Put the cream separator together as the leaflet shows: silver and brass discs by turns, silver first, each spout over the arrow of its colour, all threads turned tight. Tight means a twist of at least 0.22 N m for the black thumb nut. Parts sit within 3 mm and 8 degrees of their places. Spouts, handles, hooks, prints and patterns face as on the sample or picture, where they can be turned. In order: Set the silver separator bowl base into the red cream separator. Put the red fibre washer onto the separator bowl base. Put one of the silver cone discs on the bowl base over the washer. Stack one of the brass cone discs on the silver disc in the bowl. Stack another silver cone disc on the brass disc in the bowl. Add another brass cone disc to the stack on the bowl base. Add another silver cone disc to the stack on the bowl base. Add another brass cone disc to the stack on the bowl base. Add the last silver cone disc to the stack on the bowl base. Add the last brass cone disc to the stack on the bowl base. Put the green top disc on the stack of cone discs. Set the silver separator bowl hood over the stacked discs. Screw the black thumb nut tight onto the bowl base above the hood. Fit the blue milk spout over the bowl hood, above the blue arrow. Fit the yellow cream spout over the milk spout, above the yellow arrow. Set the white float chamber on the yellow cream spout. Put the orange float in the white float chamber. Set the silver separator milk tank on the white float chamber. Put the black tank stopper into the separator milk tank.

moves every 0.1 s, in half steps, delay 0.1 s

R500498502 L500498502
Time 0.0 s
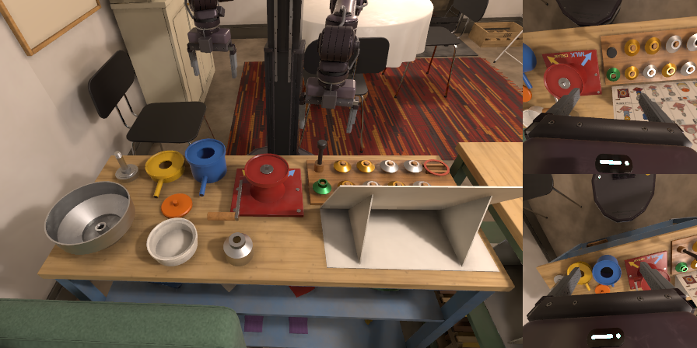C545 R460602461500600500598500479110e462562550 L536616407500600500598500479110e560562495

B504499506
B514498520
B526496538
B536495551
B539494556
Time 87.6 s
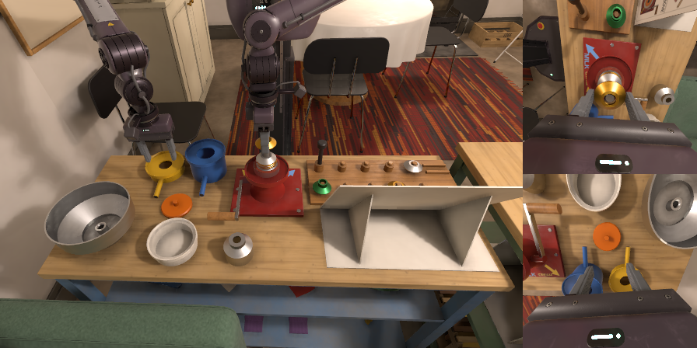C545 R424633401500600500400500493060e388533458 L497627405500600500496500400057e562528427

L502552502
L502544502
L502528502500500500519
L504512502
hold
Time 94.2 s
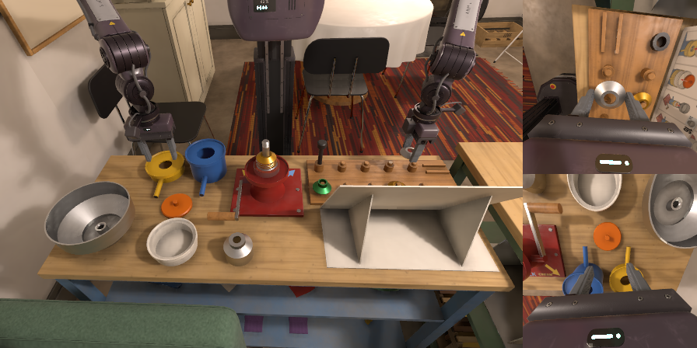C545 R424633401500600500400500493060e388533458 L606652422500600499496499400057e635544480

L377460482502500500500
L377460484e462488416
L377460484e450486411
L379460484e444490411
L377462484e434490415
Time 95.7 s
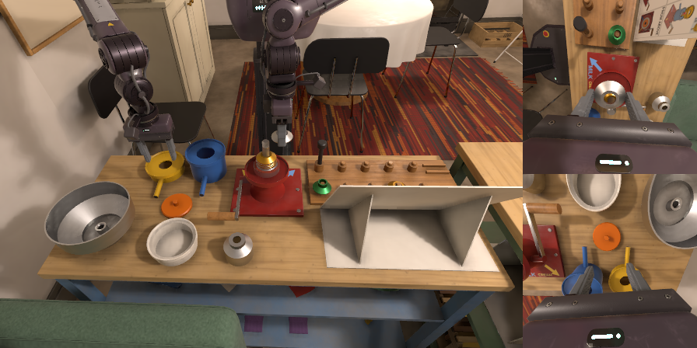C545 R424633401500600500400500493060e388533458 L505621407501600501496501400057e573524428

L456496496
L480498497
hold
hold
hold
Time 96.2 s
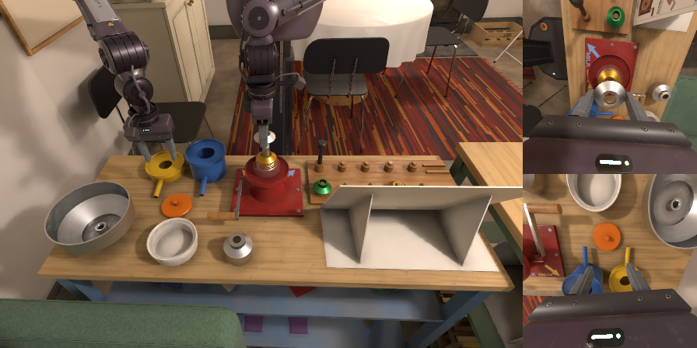C545 R424633401500600500400500493060e388533458 L496620405500600501496501400057e562524428

hold
hold
hold
L506500504
hold
hold
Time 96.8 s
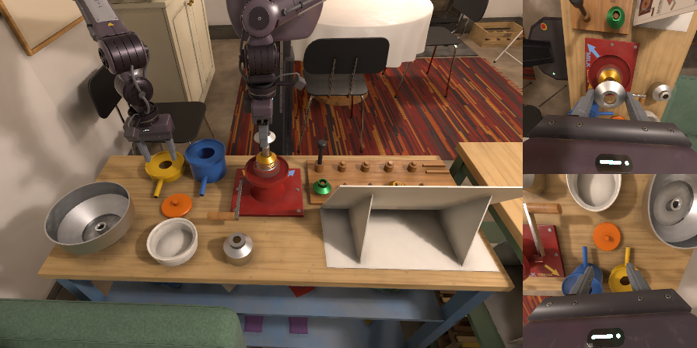C545 R424633401500600500400500493060e388533458 L496620405500600500496500400057e562524428

hold
L502518502
L502536502498500500500
L504538502
L504534502
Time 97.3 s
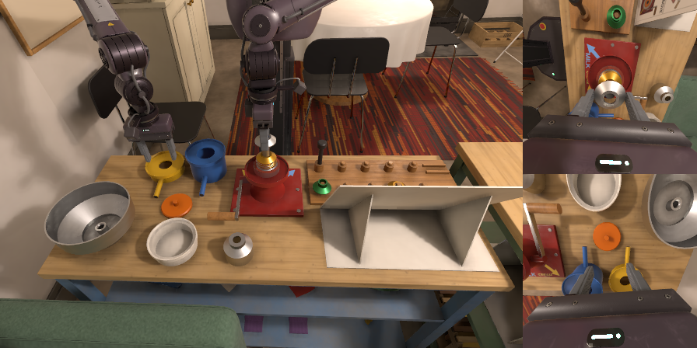C545 R424633401500600500400500493060e388533458 L497625405500600500496500400057e562527427

L502540502
L502548502
L502540502
L502524502500498500519
L502510502
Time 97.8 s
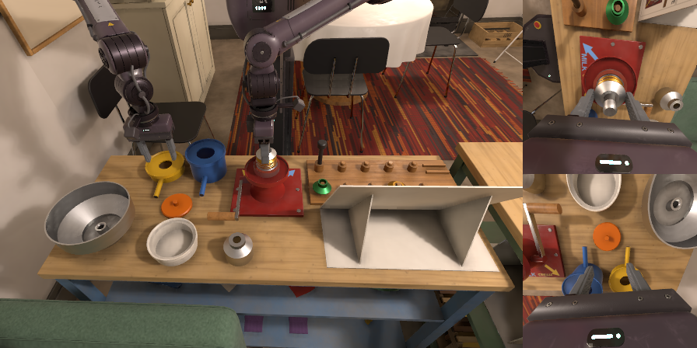C545 R424633401500600500400500493060e388533458 L497636405500600500496500400057e560534426

hold
hold
hold
hold
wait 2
L512480501e504482502
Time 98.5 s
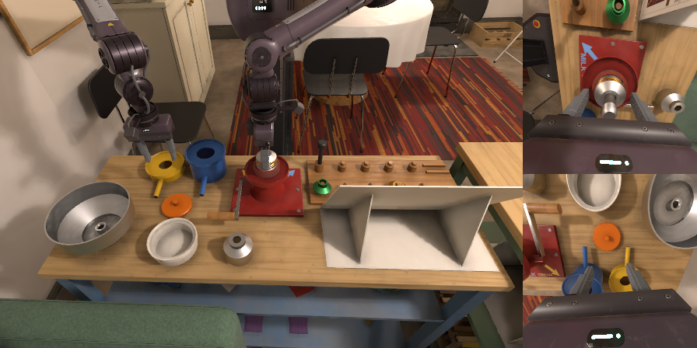C545 R424633401500600500400500493060e388533458 L497638405501600500497500400076e560535426

L528468501e522472503
L562484499
L598512497
L620528494
L626534496500502500500
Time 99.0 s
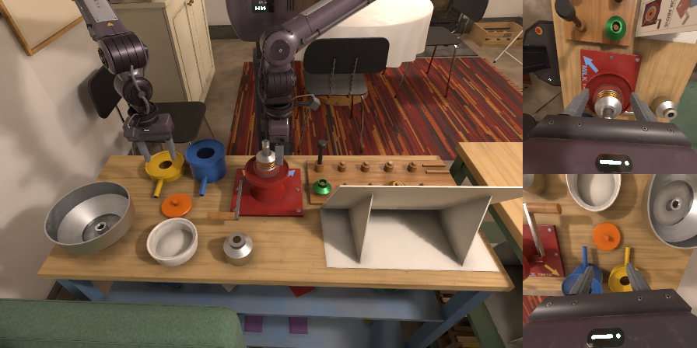C545 R424633401501600500400501493060e388533458 L509635405501600500497500400076e571531427

L626534496e587506522
L626532496e583502528
L626532496e582508534
L626534496500500502500e582524540
L626534496e584542548
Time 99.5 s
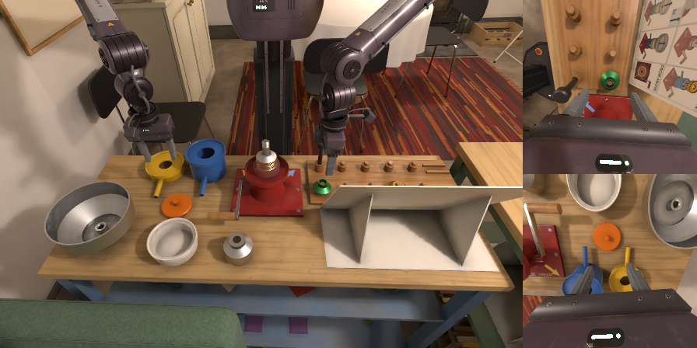C545 R424633401500600500400500493060e388533458 L544645403500600500496500400076e597532434

L628534497e579546554
L628534497e567538553
L624532496e553538551
L614530496e540532542
L600526497e525518527
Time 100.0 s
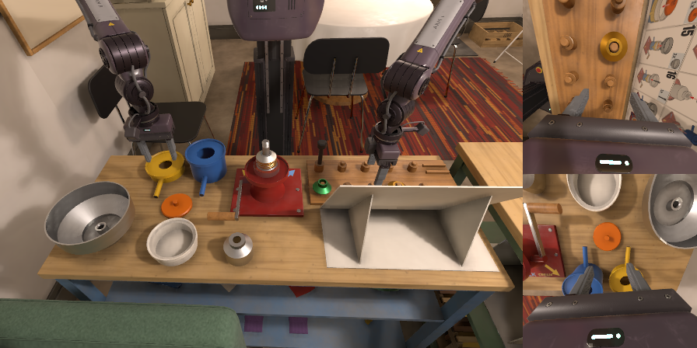C545 R424633401500600500400500493060e388533458 L579654401499600500496500400076e618543450

L574520498e511508513
L546512498
L522504499
hold
hold
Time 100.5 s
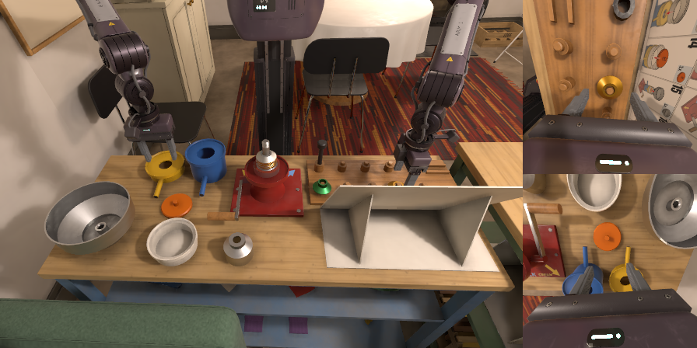C545 R424633401500600500400500493060e388533458 L597659400500600500496500400076e623545455

hold
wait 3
L496498502
hold
hold
L500498502
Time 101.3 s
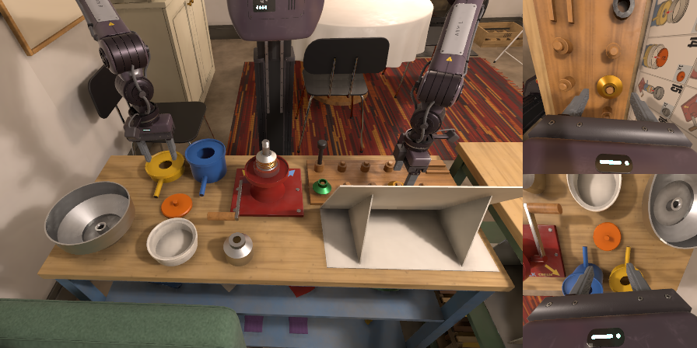C545 R424633401500600500400500493060e388533458 L596659400500600500496500400076e622545455

hold
L500502502
L500518502
L500536502500500498500
L500544502
L500538502
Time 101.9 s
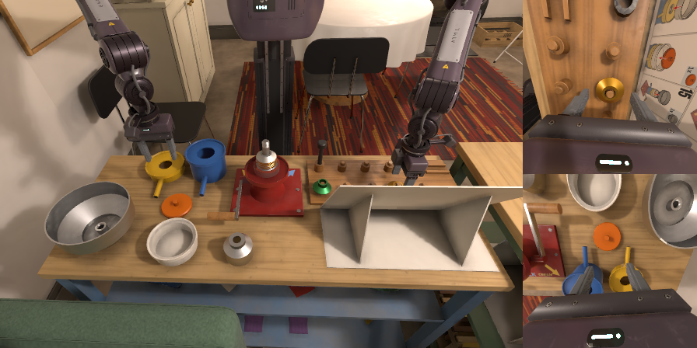C545 R424633401500600500400500493060e388533458 L596665400500600500496500400076e621547453

L500522502
L500506502
hold
L500498502500500500478
hold
hold
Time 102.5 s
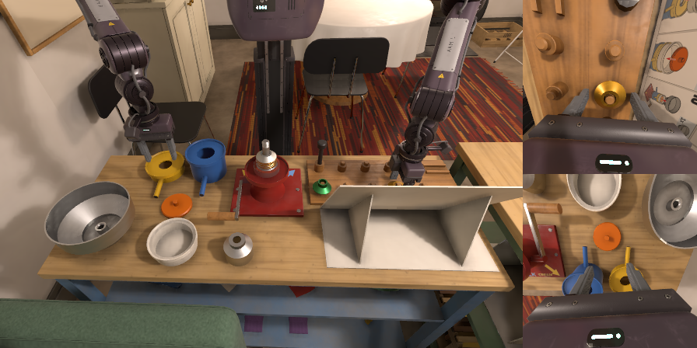C545 R424633401500600500400500493060e388533458 L596669400501600500496500400076e619550452

hold
hold
hold
hold
hold
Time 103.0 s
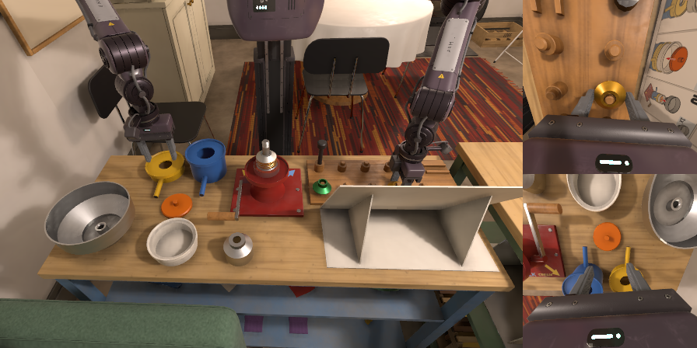C545 R424633401500600500400500493060e388533458 L596669400500600500496500400057e619550452

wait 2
L502470502
L496438504
L470418502e508462504
L442416505e498464496
L414428506e485474479
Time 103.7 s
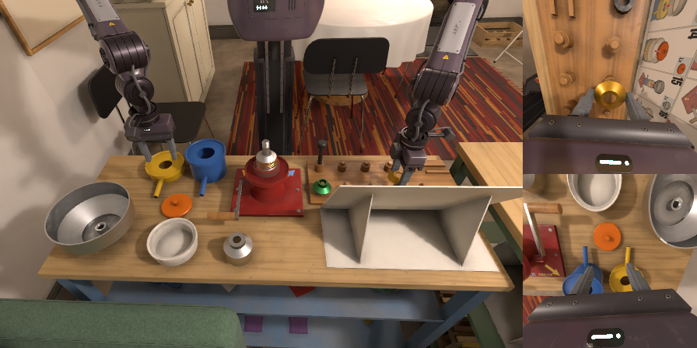C545 R424633401500600500400500493060e388533458 L592656401500600499496499400057e622545454

L392444506e472486465
L384454506e458488454
L381454508e449486449
L383454508e445484449
L385454508
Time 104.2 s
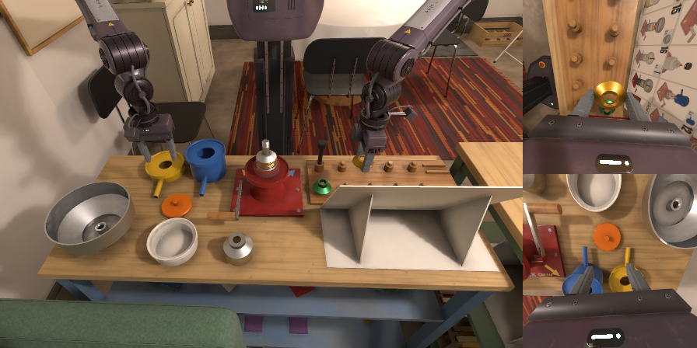C545 R424633401500600500400500493060e388533458 L562641402501600500496500400057e614539446

L383452508500500502500
L383454510e420478452
L383454508e410462455
L386454506e402450463
L385454508e403458471
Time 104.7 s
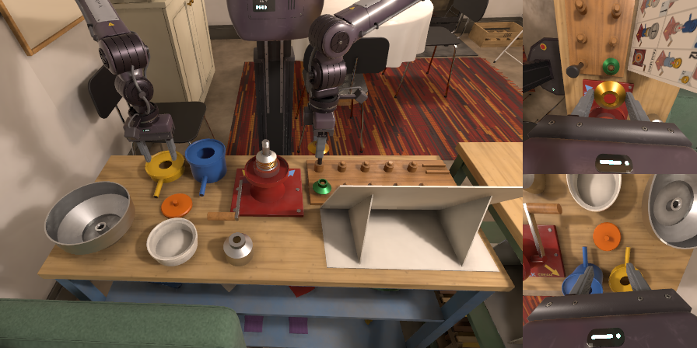C545 R424633401500600500400500493060e388533458 L529629404500600500496500400057e595533433

L385456508e401474477
L396468507e403476485
L410480505e412482492
L434490505e434492497
L458496506
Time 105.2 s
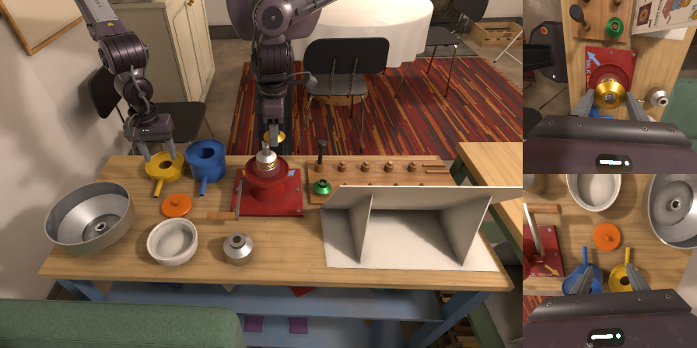C545 R424633401500600500400500493060e388533458 L501620405500600500496500400057e568524428

L482498503
hold
hold
L502498502
hold
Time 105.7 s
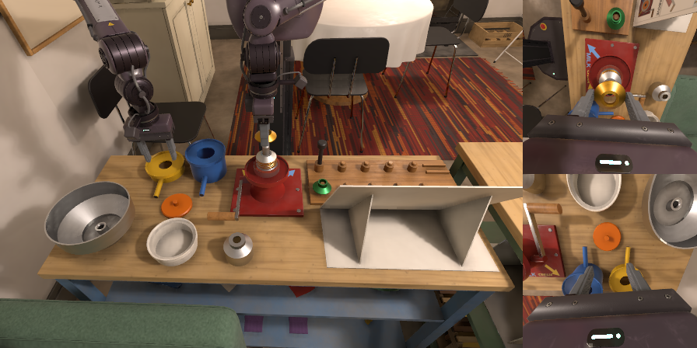C545 R424633401500600500400500493060e388533458 L497620406500600500496500400057e563524428

hold
hold
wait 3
L504498502
L506500502
hold
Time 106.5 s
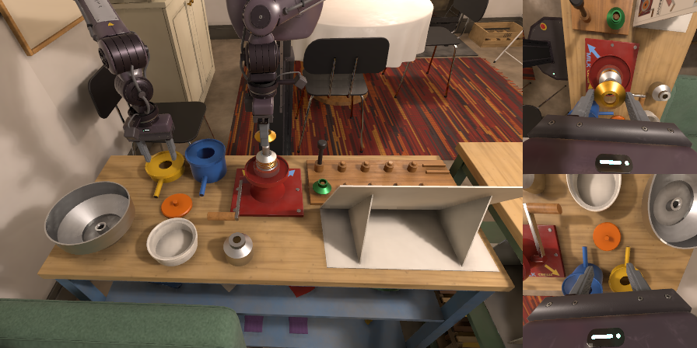C545 R424633401500600500400500493060e388533458 L497620406500600500496500400057e563524428

hold
hold
L500518502
L498536502
L500538504
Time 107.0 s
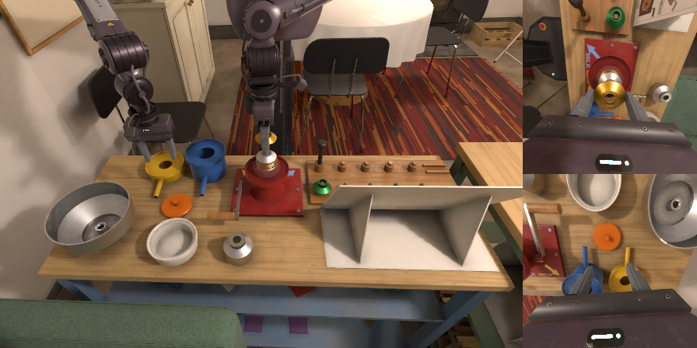C545 R424633401500600500400500493060e388533458 L497623406500600500496500400057e563525427

L502534502
L502538502
L502544502
L502536502
L502524504500500500519
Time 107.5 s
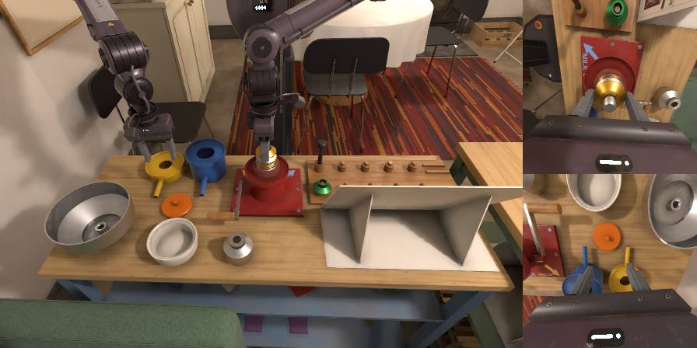C545 R424633401500600500400500493060e388533458 L497634406500600500496500400057e561532426

L504510502
hold
hold
L502500502
hold
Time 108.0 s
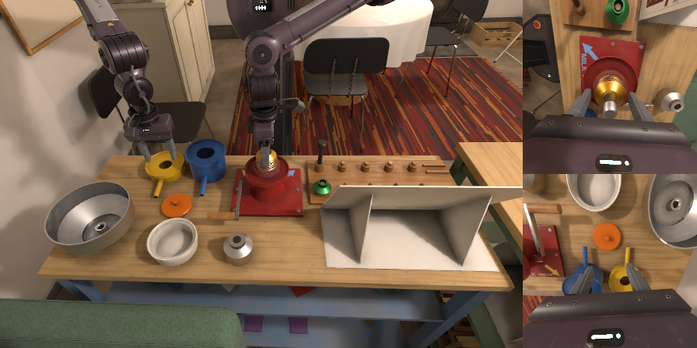C545 R424633401500600500400500493060e388533458 L497636406500600500496500400075e560534426

hold
hold
L508480502
L518466503
L546486498e538484502
L574518498e554496503
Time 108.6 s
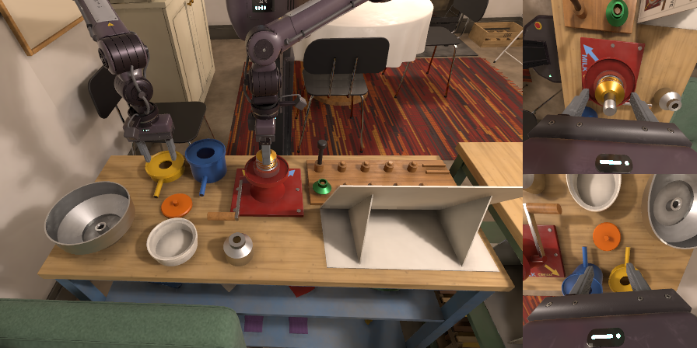C545 R424633401500600500400500493060e388533458 L498633405500600500496500400076e563532426

L592544497
L596558497
L598564499
L596562499
L584556498e544520510
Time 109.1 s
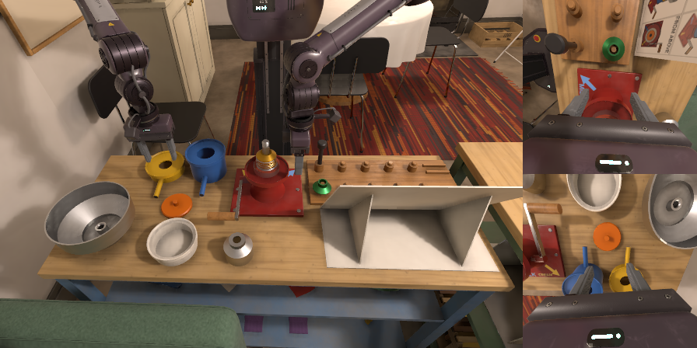C545 R424633401500600500400500493060e388533458 L522645404500600500496500400076e580535428

L570546498498498500500
L552534499
L536522502500500500500
L518508501
hold
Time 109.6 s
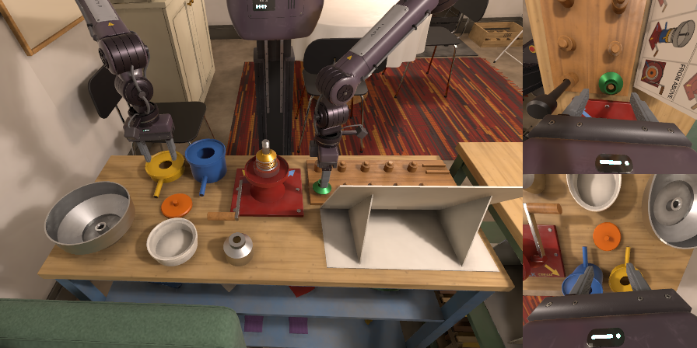C545 R424633401500600500400500493060e388533458 L539657403500600500497500400076e590540431

hold
hold
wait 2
L500516500e494522496
L498532498e494542498
L500540500e500550502
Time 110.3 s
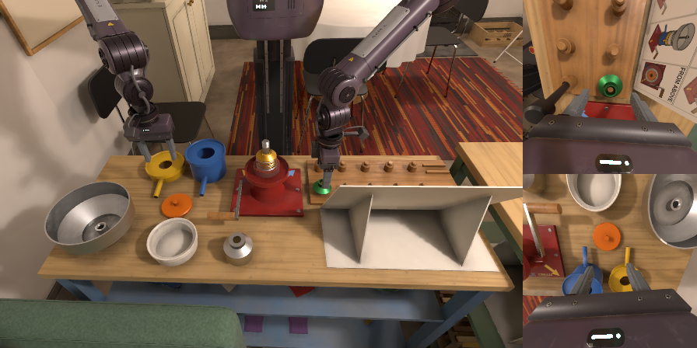C545 R424633401500600500400500493060e388533458 L539658403500600500496500400076e590541431

L502538500e500550504
L502536502
L502530502
L500516502
hold
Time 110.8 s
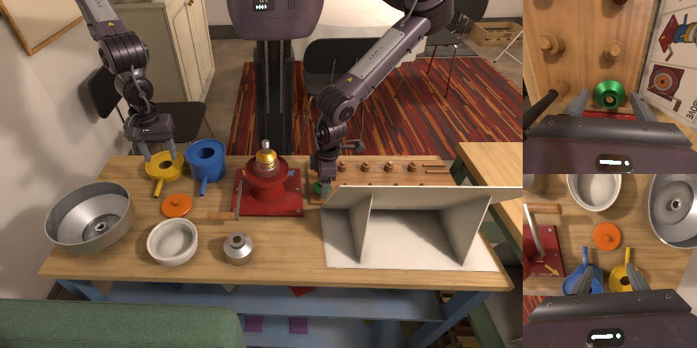C545 R424633401500600500400500493060e388533458 L539669403500600500496500400076e590552431

hold
L502498502500500500478
hold
hold
hold
hold
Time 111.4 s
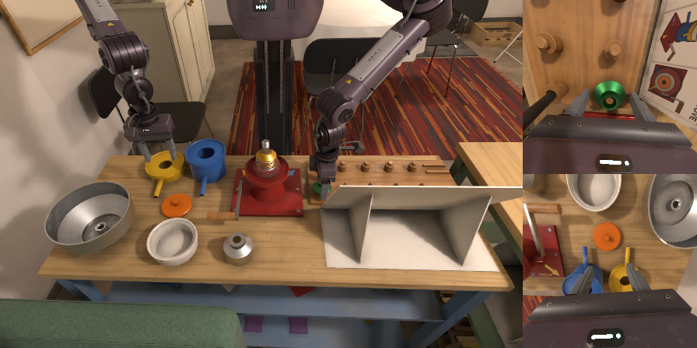C545 R424633401500600500400500493060e388533458 L539669403500600500496500400067e589552431

hold
hold
hold
L502472502
L500440502
L490408501
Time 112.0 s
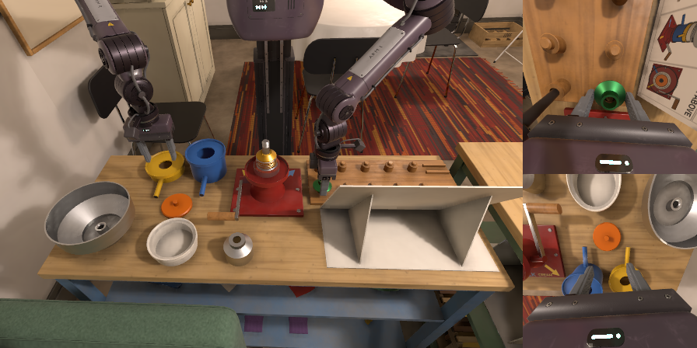C545 R424633401500600500400500493060e388533458 L539665403500600500496500400057e590551431

L476392505e504442498
L450394505e482446491
L425402508e461454486
L415406508e447456483
L417410508e441456485
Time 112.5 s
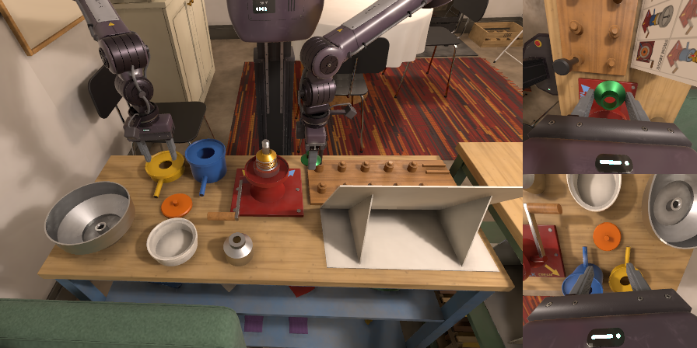C545 R424633401500600500400500493060e388534458 L526638404500600500496500400057e589537430

L423418508e438446491
L431432509e440452495
L430456506e438474495
L428482506500502502500
L440494505
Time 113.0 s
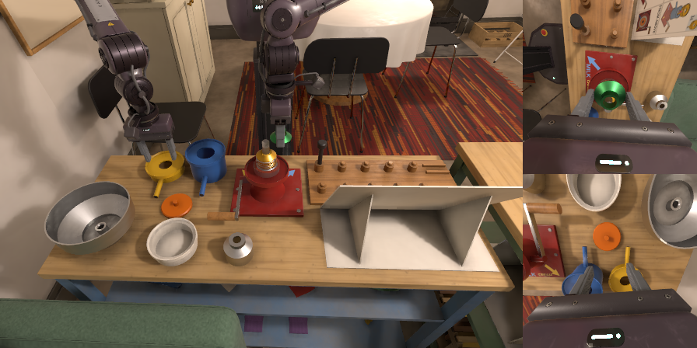C545 R424633401500600500400500493060e388533458 L505620405500600500496500400057e572525428

L460498504
L482498503
hold
hold
hold
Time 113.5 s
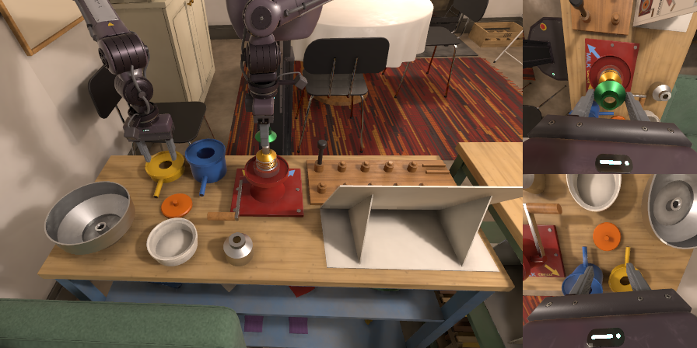C545 R424633401500600500400500493060e388533458 L497620406500600500496500400057e564526427

hold
L498518502500498500500
L498538500500498498500
L500540502
L502534502
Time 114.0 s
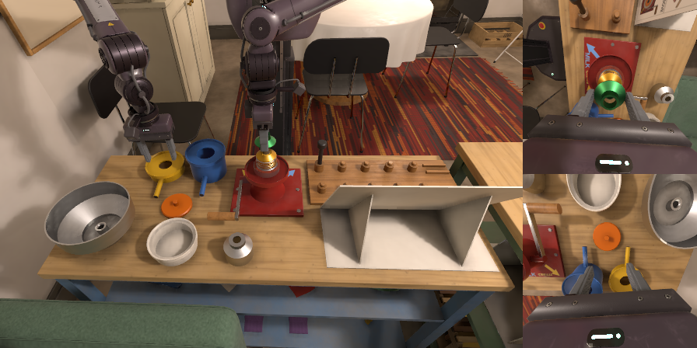C545 R424633401500600500400500493060e388533458 L496625405501600500496500400057e562529427

L504534502
L502536502
L502532502
L502522502
L502510502
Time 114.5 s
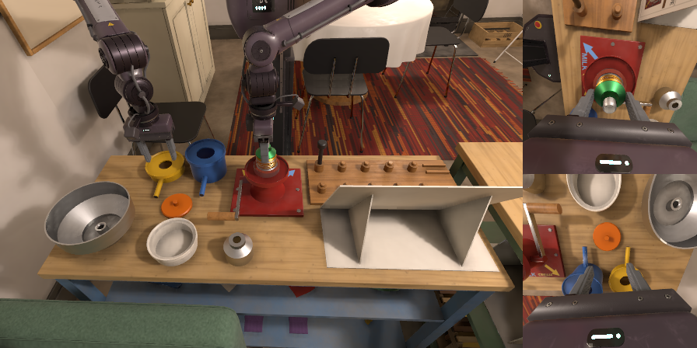C545 R424633401500600500400500493060e388533458 L496635405501600500496500400057e561534426

hold
hold
hold
L502500502500500500519
hold
hold
